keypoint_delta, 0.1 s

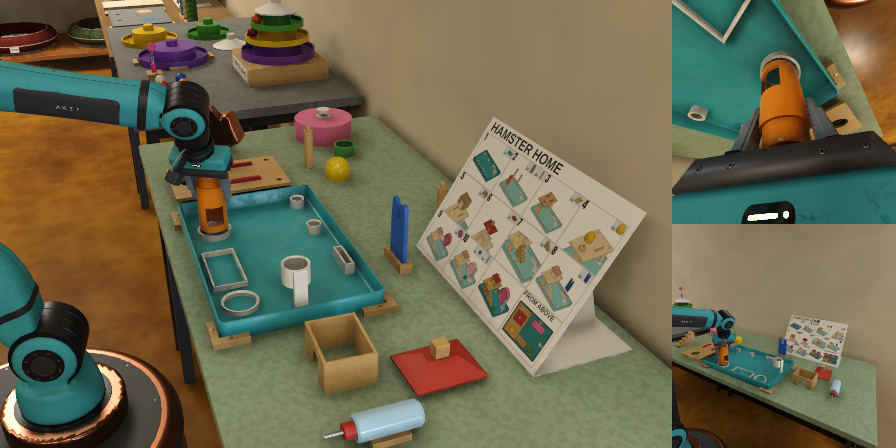R -257 639 1289, 7 93 37, -98 0 18, 57. Base. Camera 739, 0 48 88, 100 0 0

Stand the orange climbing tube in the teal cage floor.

R500502503490500501512500497 B500500500
